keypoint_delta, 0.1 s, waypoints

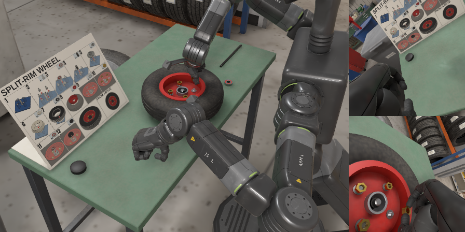R 77 826 1140, 24 97 5, -23 0 97, 5, tips 18 32 106, 18 60 108, 7 44 67, -10 41 60, -21 41 54. L -66 771 697, 0 100 0, 92 0 -39, 9, tips 18 -30 106, 18 -65 108, 6 -43 74, -10 -40 66, -22 -39 59. Base. Camera 940, 0 66 75, 100 0 0

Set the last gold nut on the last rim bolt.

R498534498499500505501500495t501503498i501495498m500500498r500501498l500500499 L499500500506500498498500502t500500500i500501500m500500500r500500500l500500499 B500501500
